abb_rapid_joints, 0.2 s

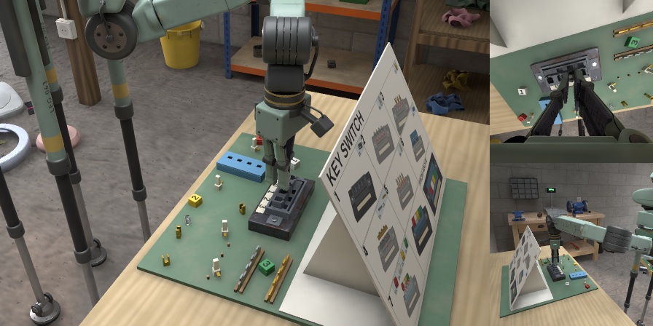R joints -25 109 88 96 71 90 -56, 695 -221 94, 0 0 -100, -26 -97 0, 9. Torso joints 591. Base. Camera 916 -904 642, -31 74 -59, 92 39 -1
MoveAbsJ [-24.5,108.8,87.7,95.7,71.0,90.5,-56.5], vmax, fine, tool0;
g_MoveTo 8.6;
Set_torso [590.5];
Set_base [0.0,0.0,0.0];

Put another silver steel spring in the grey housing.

MoveAbsJ [-24.4,108.6,88.0,95.6,71.3,90.2,-56.5], vmax, fine, tool0;
g_MoveTo 8.0;
Set_base [0.1,0.0,0.0];
